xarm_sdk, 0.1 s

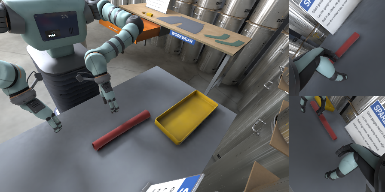R 519 -239 88, -10 -2 -99, 96 26 -10, 63, tips 13 1 104, 18 77 105, 3 77 105. L 571 -24 70, 0 1 -100, -100 3 0, 51, tips 13 -8 105, 18 -71 105, 3 -72 105. Base. Camera 928 -228 550, -45 55 -70, 69 72 12
right.set_servo_cartesian([519.3, -239.1, 88.2, -174.3, -0.1, 105.0])
right.set_gripper_position(667)
right.move_thumb(12.6, 1.5, 104.3)
right.move_index(18.1, 77.4, 105.0)
right.move_middle(3.4, 77.3, 105.2)
left.set_servo_cartesian([570.5, -24.2, 70.4, -180.0, 0.3, -91.6])
left.set_gripper_position(542)
left.move_thumb(12.7, -7.8, 104.6)
left.move_index(17.9, -71.2, 105.2)
left.move_middle(3.5, -72.3, 105.1)
base.move(0.0, 0.0, 0.0)

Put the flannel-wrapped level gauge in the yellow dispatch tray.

right.set_servo_cartesian([518.6, -239.3, 88.6, -174.2, -0.1, 105.0])
right.set_gripper_position(671)
right.move_thumb(12.5, 1.5, 103.8)
right.move_index(17.9, 76.8, 105.1)
right.move_middle(3.4, 77.8, 105.2)
left.set_servo_cartesian([569.9, -24.4, 71.1, -180.0, 0.3, -91.6])
left.set_gripper_position(548)
left.move_thumb(12.7, -6.3, 104.5)
left.move_index(17.4, -72.0, 105.3)
left.move_middle(3.5, -71.6, 105.1)
base.move(2.2, 0.0, 0.0)
